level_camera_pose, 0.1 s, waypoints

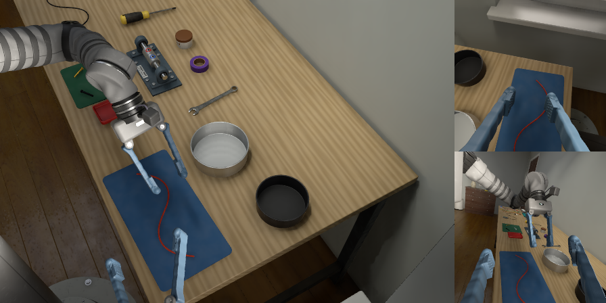R -145 745 327, -21 7 97, 89 -41 22, 124. L -130 814 525, 39 79 -48, -83 8 -55, 51. Camera 1006, 0 81 59, 100 0 0
R464686332479507597589459522124 L468703381539579452417508445051

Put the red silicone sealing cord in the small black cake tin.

L469721367539570440415503448036
